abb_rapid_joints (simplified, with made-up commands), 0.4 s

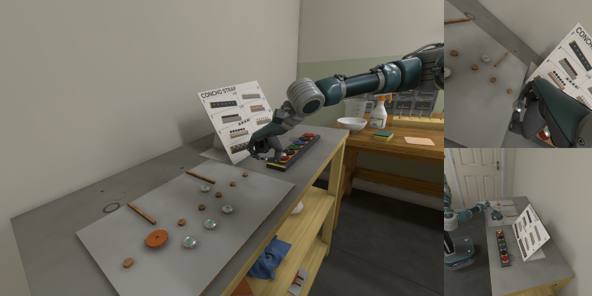R joints 9 89 -18 124 53 -60 57, 459 -352 68, 0 0 -100, 98 -21 0, 14, tips 17 27 106, 17 67 108, 6 44 67, -10 42 59, -21 41 53. Torso joints 653. Base. Camera 283 194 352, 47 -80 -37, -88 -47 -9
MoveAbsJ [9.4,88.9,-18.2,124.2,53.4,-60.2,57.1], v10, fine, tool0;
g_MoveTo 13.6;
Set_thumb [17.3,26.9,106.1];
Set_index [17.3,66.6,107.7];
Set_middle [6.2,44.4,66.6];
Set_ring [-10.0,41.7,59.0];
Set_little [-21.2,41.0,53.2];
Set_torso [653.3];
Set_base [0.0,0.0,0.0];

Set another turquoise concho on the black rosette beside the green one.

MoveAbsJ [12.8,108.8,-37.1,114.2,67.6,-31.2,48.7], v300, fine, tool0;
g_MoveTo 0.0;
Set_thumb [17.3,31.4,105.1];
Set_index [18.3,61.1,105.7];
Set_middle [6.2,44.4,64.1];
Set_ring [-9.9,43.0,56.5];
Set_little [-21.2,41.5,51.6];
Set_torso [656.0];
